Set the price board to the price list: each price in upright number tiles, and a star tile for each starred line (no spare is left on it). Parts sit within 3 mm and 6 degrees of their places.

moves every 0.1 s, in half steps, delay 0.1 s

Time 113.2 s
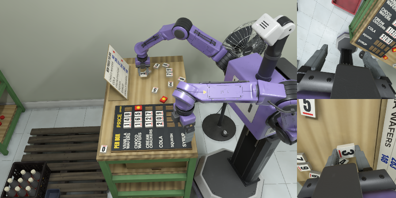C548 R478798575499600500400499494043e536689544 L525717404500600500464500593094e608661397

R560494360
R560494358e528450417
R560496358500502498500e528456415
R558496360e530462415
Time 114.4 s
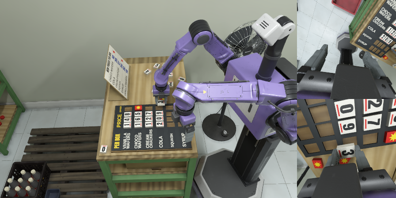C548 R506796508499600501400499497043e552670505 L525717404500600500464500593094e608661397

R555510365e541506431
R553516375498502498500e529508449
R540524402e507512472
R528530433e493514483
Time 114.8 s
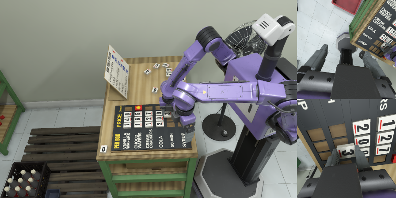C548 R515798486499600501400499498043e559671492 L525717404500600500464500593094e608661397

R513524465
R505514483498500500500
hold
hold
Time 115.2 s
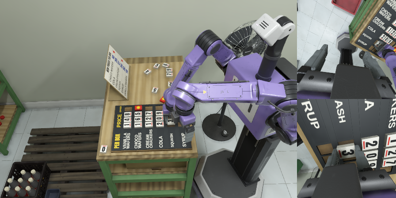C548 R519802478500600500400500498043e558673490 L525717404500600500464500593094e608661397

hold
hold
R498510502
R496520503
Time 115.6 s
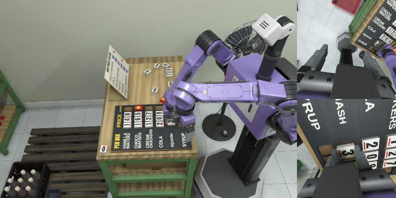C548 R519802478500600500400500498043e558673490 L525717404500600500464500593094e608661397

R496524501
R498520500
R500516500
R500510500
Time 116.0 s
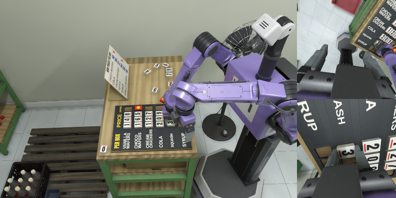C548 R518805478500600500400500498043e556675489 L525717404500600500464500593094e608661397

R500508500
R500504500
hold
hold
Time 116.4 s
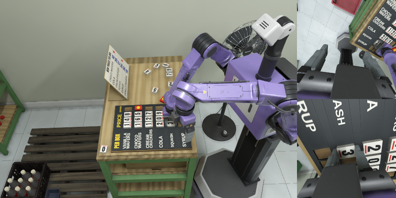C548 R518806478499600500400499498043e555676489 L525717404500600500464500593094e608661397

R500500500500500500511
hold
hold
R500500500
R500488502500498500500
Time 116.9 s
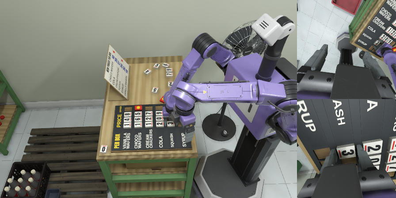C548 R518806478499600500400499498054e555676489 L525717404500600500464500593094e608661397

R499468504500496500500
R493452526500486500500
R481446561500470500500
R471452600500454500500
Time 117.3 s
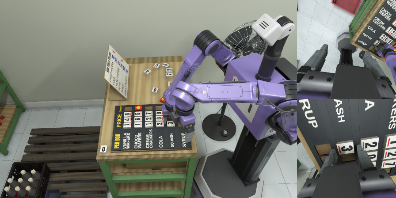C548 R518801480499600500400499494054e557674491 L525717404500600500464500593094e608661397

R460466628500440500500
R455482645500430500500e468484614
R453492654502424500500
R453498656502422500500
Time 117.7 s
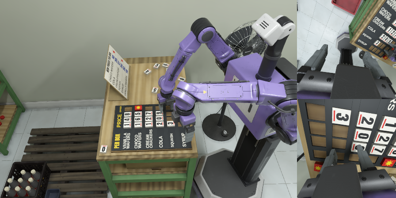C548 R511796500499600499408499462054e554669507 L525717404500600500464500593094e608661397

R452502658502422500500
R452506658502422500500
R452512660502422500500
R455516654502428502500
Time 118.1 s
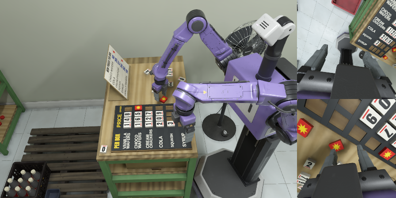C548 R504796525500600499433499426054e549670528 L525717404500600500464500593094e608661397

R459522641502436502500e491542608
R465530613502448502500e488544582
R477536578502462500500
R486534544502476500500
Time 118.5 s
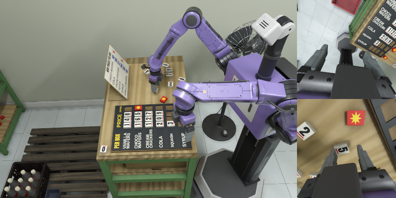C548 R497800546500600499462499408054e547676547 L525717404500600500464500593094e608661397

R494522520
R497510507
hold
hold
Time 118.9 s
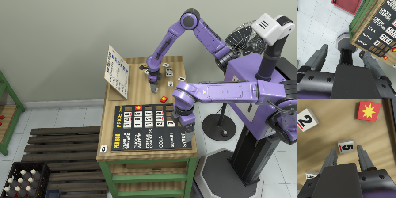C548 R496804550501600500469500405054e545681551 L525717404500600500464500593094e608661397

hold
R500516502500502502500
R502530502
R502538502
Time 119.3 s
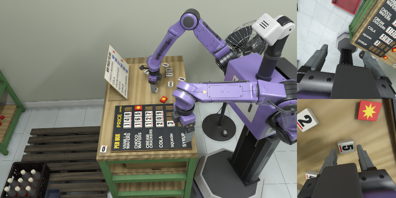C548 R496804550500600500469500405054e545681551 L525717404500600500464500593094e608661397

R502534502
R500522500
hold
hold
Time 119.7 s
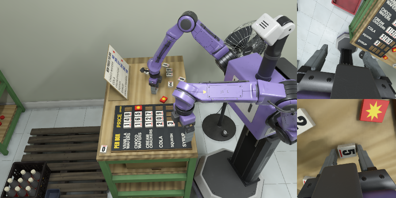C548 R496810550500600500468500405054e542684551 L525717404500600500464500593094e608661397

R502500500500500500460
R502500500500500500460
R500500500500500500460
R500500500500500500490
R500496500500502500490
R502476498500502500490
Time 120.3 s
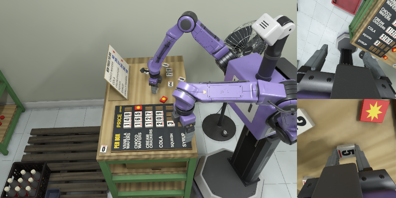C548 R496810550500600500468500405043e542684551 L525717404500600500464500593094e608661397

R504454491500508500500
R514438456500524500500
R530438417500546500500
R543448377500568500500
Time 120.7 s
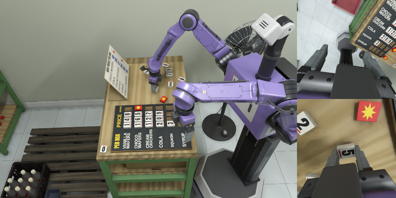C548 R497804548499600500464500407043e545680550 L525717404500600500464500593094e608661397

R551464353500580500500
R556478342500590498500e521458357
R558488338498594498500e524470353
R560494337498594498500
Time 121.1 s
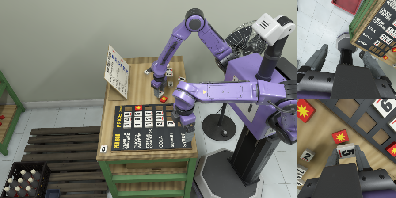C548 R504797527499600501430500429043e548671531 L525717404500600500464500593094e608661397

R560500337498592500500
R558506348498584498500
R551514364498574498500
R537526399498554498500
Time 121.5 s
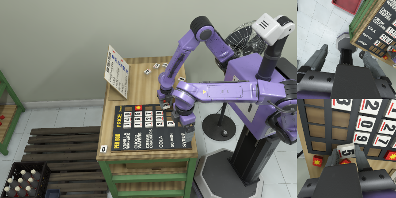C548 R513796502499600501404499472043e554668507 L525717404500600500464500593094e608661397

R524534434498536498500
R511530465498520500500
hold
hold
